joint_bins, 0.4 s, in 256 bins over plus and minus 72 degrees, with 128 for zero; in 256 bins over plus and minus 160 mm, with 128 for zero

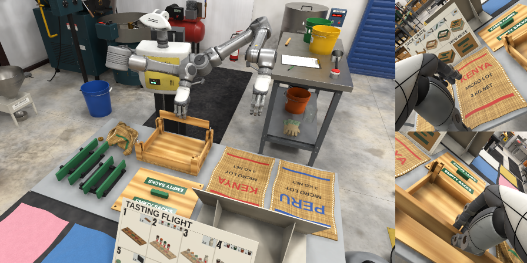R joints 115 12 -84 122 78 -98 144, 449 178 162, 1 0 -100, 98 -19 1, 5, tips 17 40 134, 25 61 136, 7 60 135, -11 60 132. L joints 54 131 -51 125 117 -43 7, 481 528 273, 0 -1 -100, -99 16 0, 104, tips 9 10 133, 25 -112 135, 6 -113 135, -11 -113 131. Torso joints 617. Base. Camera 1584 356 918, -80 -7 -60, -11 99 2

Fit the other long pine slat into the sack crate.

127 128 127 129 126 129 128 0 128 128 128 128 128 128 128 128 128 128 128 128 128 128 128 128 128 128 128 255 128 128 128 128 128 128 128 128 128 128 128 128 128 128 128 128
